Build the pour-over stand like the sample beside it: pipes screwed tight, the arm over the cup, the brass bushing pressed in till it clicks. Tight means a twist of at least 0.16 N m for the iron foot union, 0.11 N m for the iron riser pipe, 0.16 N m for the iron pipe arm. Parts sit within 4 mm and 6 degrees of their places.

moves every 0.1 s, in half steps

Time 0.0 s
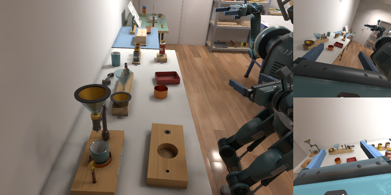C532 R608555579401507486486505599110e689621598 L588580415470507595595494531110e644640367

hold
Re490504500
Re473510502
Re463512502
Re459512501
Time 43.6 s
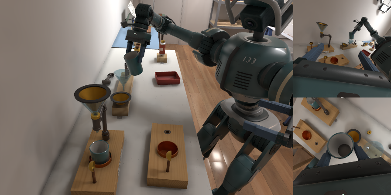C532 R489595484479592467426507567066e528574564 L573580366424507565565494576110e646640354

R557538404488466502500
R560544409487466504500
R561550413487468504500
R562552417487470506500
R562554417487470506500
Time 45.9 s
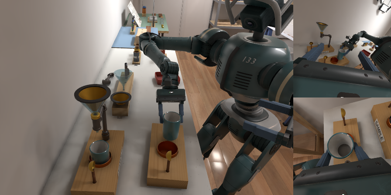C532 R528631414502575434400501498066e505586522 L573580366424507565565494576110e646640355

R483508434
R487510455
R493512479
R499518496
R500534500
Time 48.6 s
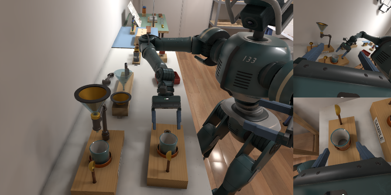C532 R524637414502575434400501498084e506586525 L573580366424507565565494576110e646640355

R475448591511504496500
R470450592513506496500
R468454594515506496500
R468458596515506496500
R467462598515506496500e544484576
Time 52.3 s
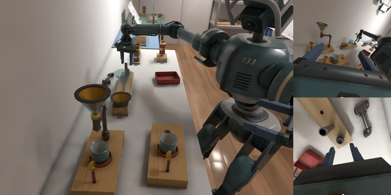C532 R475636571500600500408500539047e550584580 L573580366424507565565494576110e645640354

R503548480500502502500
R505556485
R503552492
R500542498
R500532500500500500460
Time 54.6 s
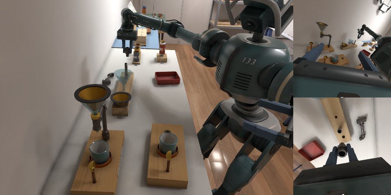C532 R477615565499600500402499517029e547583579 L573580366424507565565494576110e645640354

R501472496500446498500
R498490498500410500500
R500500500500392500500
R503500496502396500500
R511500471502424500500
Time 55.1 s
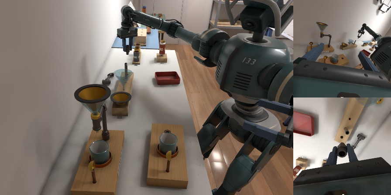C532 R478611563499600500421499439029e546583578 L573580366424507565565494576110e645640354

R520500442500460500500
R528500417500474498500
R534500404500472498500
R536500396500470498500
R535500398498472500500
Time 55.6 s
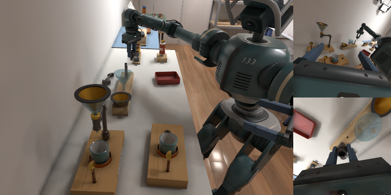C532 R485612539499600501441501419029e545583577 L573580366424507565565494576110e645640354

R535500398498470500500
R535500398498470498500
R536500396500470498500e460492473 Le500500500
R535500398500470500500
R535496400498472500500
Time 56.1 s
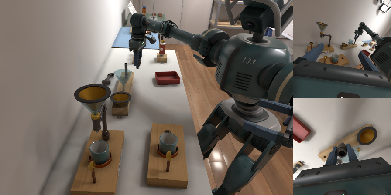C532 R494612512499600501466501406029e535581571 L573580366424507565565494576110e645640354

R535500398498472498500
R533502398500470500500
R535504400500470500500
R535510400498470500500
R535516400498470498500
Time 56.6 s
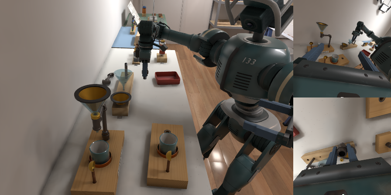C532 R503613484500600500493500400029e520580556 L573580366424507565565494576110e645640354

R533522402498468498500e452496425
R533528402500468500500e455496419
R532532406500470500500
R532540408498470500500
R531546410498468500500
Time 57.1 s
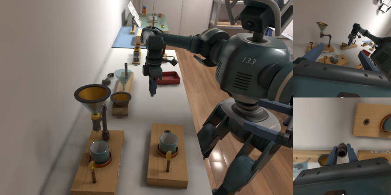C532 R512623458500600501523501403029e508581534 L573580366424507565565494576110e645640354

R531552412498468500500
R528556416498470500500
R528560417498472500500
R528560419498472500500
R525558423500472500500
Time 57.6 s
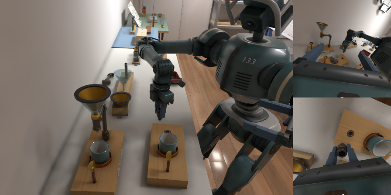C532 R520639435500600501549500413029e504588510 L573580366424507565565494576110e645640354

R521548437500476500500
R515534456498484500500
R508518477498492500500
hold
hold
hold
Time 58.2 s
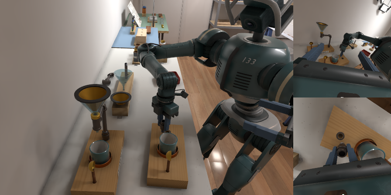C532 R522645427500600500557500418029e505592500 L573580366424507565565494576110e645640354

hold
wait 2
R514500511502498502500
R527502519504498503500
R527506519504500503500
R520508513504500501500
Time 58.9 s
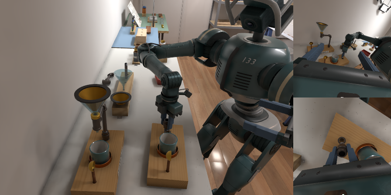C532 R526646430499600502558502419029e505592500 L573580366424507565565494576110e645640354

R511512506
R506516501e500502498
R502520500e500504500
R500518500e500504502
R498510500
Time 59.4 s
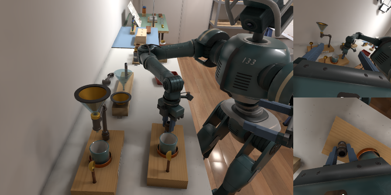C532 R528650431498600503558503419029e505593500 L573580366424507565565494576110e645640354

hold
R500502500
hold
hold
R500502498500542502500
R500502498500584502500
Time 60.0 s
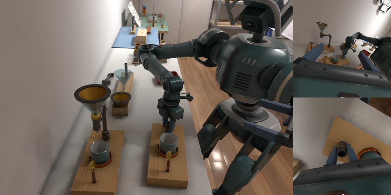C532 R528650431499600503549503413029e505594500 L573580366424507565565494576110e645640354

R500502498499600504500
R498502498499602504500
R498502498501602504500
R498502498501602504500
R498502498501600504500
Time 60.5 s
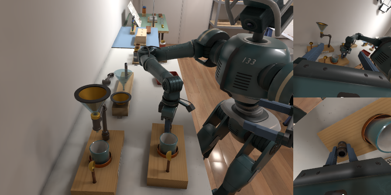C532 R528650431500600503460502408029e506596501 L573580366424507565565494576110e645640354

R498502498501602504500
R498502498501600504500
R497502495499594504500
R497502495500562502500
hold
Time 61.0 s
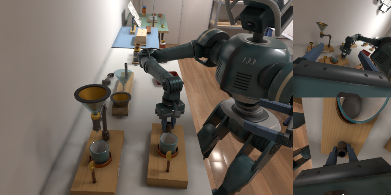C532 R528650431500600503406501466029e506599501 L573580366424507565565494576110e645640354

hold
hold
R496500497500500502519
hold
hold
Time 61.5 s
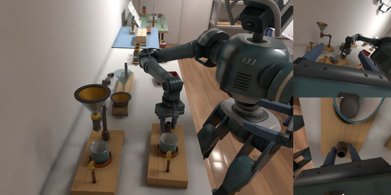C532 R528651431499600503406500467039e506599500 L573580366424507565565494576110e645640354

R500498498
hold
hold
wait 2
R500472500
R500444502
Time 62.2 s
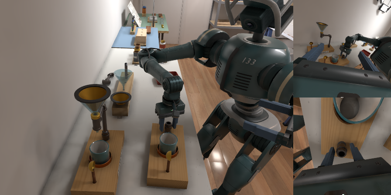C532 R528648430499600503406500467048e506598500 L573580366424507565565494576110e645640354

R496434512500498500500
R487440526500496500486
R475446553500490500500
R465450577500484498500
R459454588500482498500e502456600
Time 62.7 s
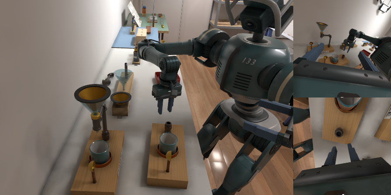C532 R524633439499600502407500462035e504590511 L573580366424507565565494576110e645640354

R458460592502482500500e509458603
R458464594500482500500e519474603
R458468596500480498500
R456468596500482500500
R456470596502482500500
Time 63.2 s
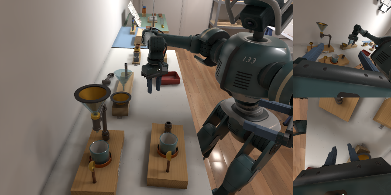C532 R512622467499600501416500445034e510583539 L573580366424507565565494576110e646640355

R456474596502482500500
R456478596500480500500
R455480598500480500500
R455484598500482500500
R455490598502482498500
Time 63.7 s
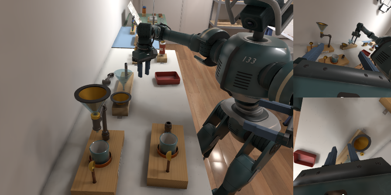C532 R500616494499600501427500431034e524582561 L573580366424507565565494576110e646640355

R453494600502480500500
R453498600500480500500
R455502600500480500500
R455504600500480500500
R453508598500480500500
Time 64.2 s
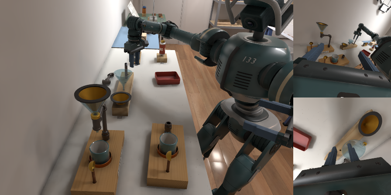C532 R488616521500600500441500419034e537582573 L573580366424507565565494576110e646640355

R453510598500482500500
R453512600502482500500
R455516598500480500500
R456516594500480500500
R465514577502484500500
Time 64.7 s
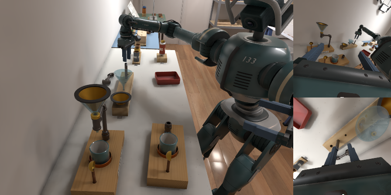C532 R477619545500600500454500411034e543582576 L573580366424507565565494576110e646640355

R474510557502488502500
R485506528
R494502509
hold
hold
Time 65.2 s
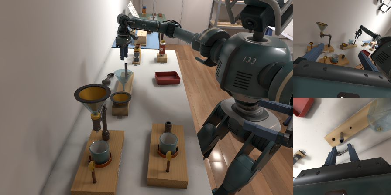C532 R473621556500600500460500408034e543582576 L573580366424507565565494576110e646640355

hold
hold
hold
R509524493501500496500
R516552488501500492500
R512566492
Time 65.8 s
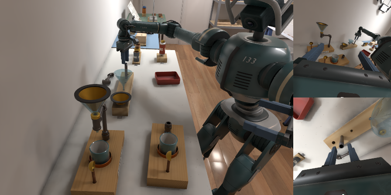C532 R475628554503600501460502408034e543583576 L573580366424507565565494576110e646640355

R505566497e506510503
R504552501
R502536500500500500466
R500518500
R500510500
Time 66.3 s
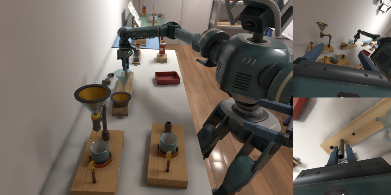C532 R475638554503600501460502408018e544584577 L573580366424507565565494576110e645640354

hold
hold
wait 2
R500478500
R500454500
R503444496
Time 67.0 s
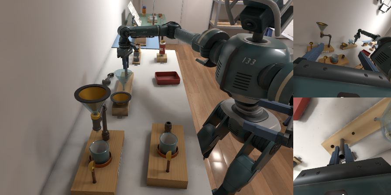C532 R475634554503600501460502408015e544584577 L573580366424507565565494576110e645640354

R510448488
R530458464500496500500
R550468441500494500500
R565480426500494500500
R570488418498494500500
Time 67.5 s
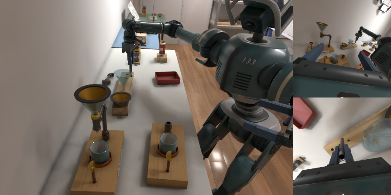C532 R485624542502600502464502407015e547583578 L573580366424507565565494576110e645640354

R575492417498492500500
R575494417498492500500
R573496415498492500500
R570496410498492500500
R566494408498492498500
